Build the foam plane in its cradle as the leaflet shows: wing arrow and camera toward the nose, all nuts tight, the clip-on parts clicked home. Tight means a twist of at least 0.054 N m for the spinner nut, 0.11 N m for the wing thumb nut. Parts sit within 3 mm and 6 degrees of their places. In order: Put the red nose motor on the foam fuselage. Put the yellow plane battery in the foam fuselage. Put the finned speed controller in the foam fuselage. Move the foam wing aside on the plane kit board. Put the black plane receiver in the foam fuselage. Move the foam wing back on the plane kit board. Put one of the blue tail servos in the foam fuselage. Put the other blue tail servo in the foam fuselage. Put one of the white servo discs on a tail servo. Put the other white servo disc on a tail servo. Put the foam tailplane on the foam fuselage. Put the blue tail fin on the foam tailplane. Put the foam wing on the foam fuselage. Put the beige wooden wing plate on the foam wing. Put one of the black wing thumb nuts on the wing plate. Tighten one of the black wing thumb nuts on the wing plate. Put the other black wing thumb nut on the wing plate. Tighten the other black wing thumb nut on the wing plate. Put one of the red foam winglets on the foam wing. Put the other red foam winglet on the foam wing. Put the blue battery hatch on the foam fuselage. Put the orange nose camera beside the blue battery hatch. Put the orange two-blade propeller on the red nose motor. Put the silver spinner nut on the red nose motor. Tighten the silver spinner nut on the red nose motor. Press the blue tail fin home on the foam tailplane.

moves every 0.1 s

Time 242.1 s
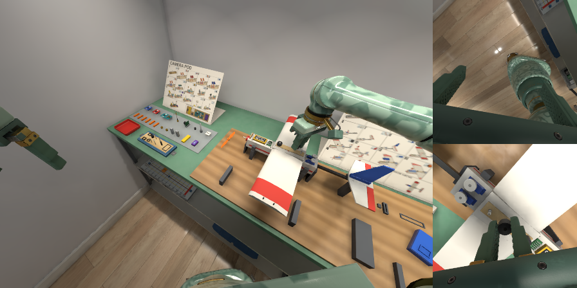C546 R575603342501600501410501456018e618549286 L402563292501600500599499514110e362524234 E492546

R521499496500477499500
R514499497500486500500
R507500498500493500500
R502499500
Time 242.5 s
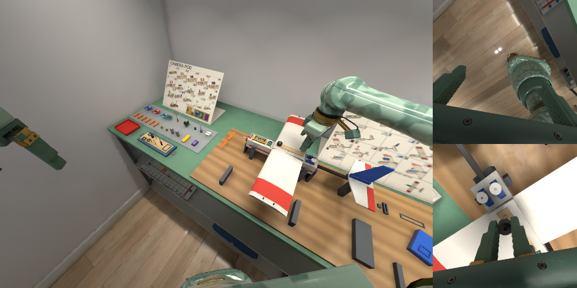C546 R581603341501600501420501440018e621549282 L402563292501600500599499514110e362524234 E492546

hold
hold
R500502499
R500504498499500500500
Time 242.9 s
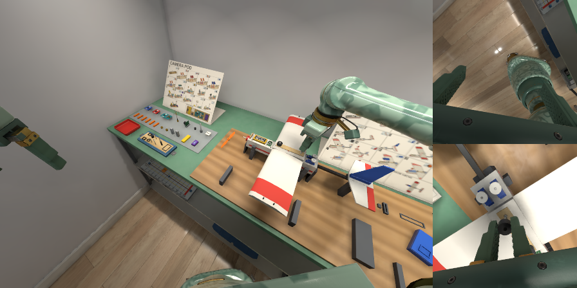C546 R581603341501600500420501440018e621549282 L402563292501600500599499514110e362524234 E492546

R500506498
R499507499499500500500
R499508500
R500509500
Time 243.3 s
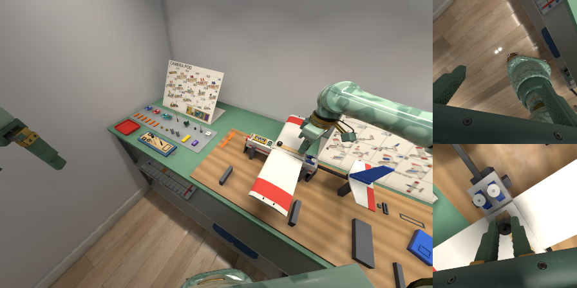C546 R580606341501600499420500440018e621550282 L402563292501600500599499514110e362524234 E492546

R500508499
R500507499
hold
R500501500
R500501500
hold
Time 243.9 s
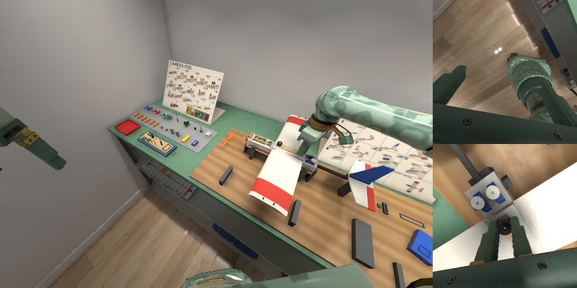C546 R580609341501600499420500440018e621551282 L402563292501600500599499514110e362524234 E492546

R500501500500502500500
R500501500500512500500
R500501500500524500500
R500501500500539500500e501495500
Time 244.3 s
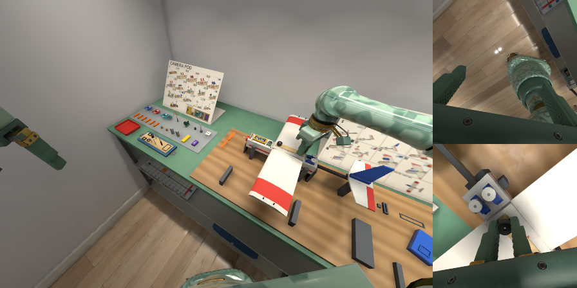C546 R580609341501600499411500454018e621551282 L402563292501600500599499514110e362524234 E492546

R500501500500550500500
R500501500500556501500
R500501500500557501500
R500501500499557500500
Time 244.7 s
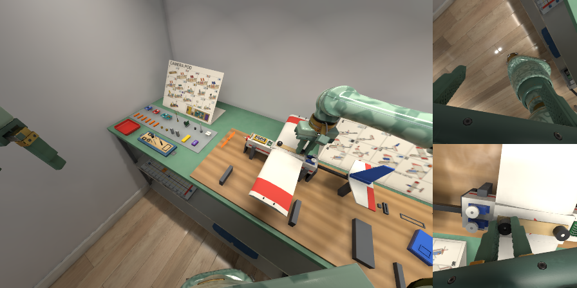C546 R580609341500600499404501529018e621549282 L402562292501600500599499514110e362524234 E492546

R500501500499557500500
R501501500500557501500
R501501499500557500500
R501501499500557500500e500493501
